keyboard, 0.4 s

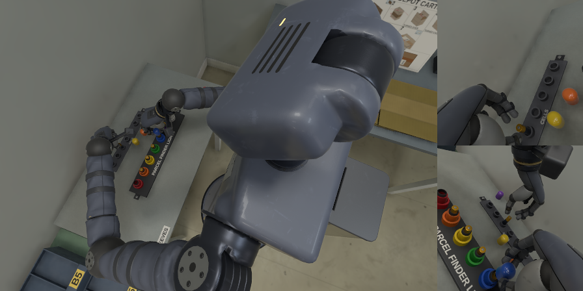R -249 819 357, 0 100 0, -100 0 -8, 19, tips 15 30 124, 24 63 125, 6 64 125, -10 42 56, -22 41 51. L -413 840 315, 0 100 0, 56 0 -83, 22, tips 15 -29 124, 24 -65 125, 6 -65 125, -10 -40 66, -22 -39 59. Base. Camera 1777, 0 94 34, 100 0 0

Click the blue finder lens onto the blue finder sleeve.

R> f7 s1 x15 L> f6
